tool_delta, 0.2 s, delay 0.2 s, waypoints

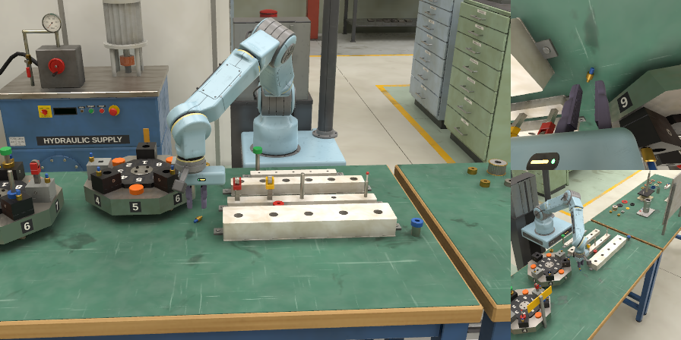R -149 602 1185, -1 100 0, -100 -1 -5, 21. Base. Camera 655, 0 40 92, 100 0 0

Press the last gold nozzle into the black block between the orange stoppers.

R495501500499500553500 B500500500
